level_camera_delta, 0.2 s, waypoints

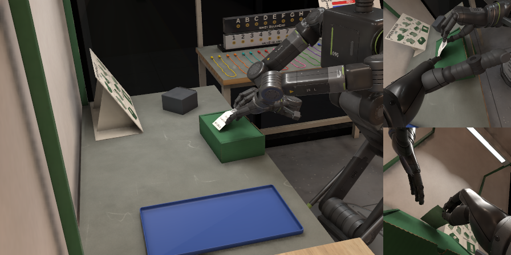R 134 655 1478, -91 31 -27, -30 -95 -9, 0, tips 15 41 124, 21 53 125, 4 52 125, -12 48 122, -28 50 109. L 166 676 1315, 2 100 -2, 58 -3 -81, 96, tips 122 -2 32, 26 -141 100, 4 -152 103, -17 -142 100, -37 -121 88. Base. Camera 1646, -3 44 90, 100 6 0

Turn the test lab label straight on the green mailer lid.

R504514501t501508497i500496499m500497498r500500500l500500500 L500500500t500501499i500500501m500500500r500500500l500500500 B500500500
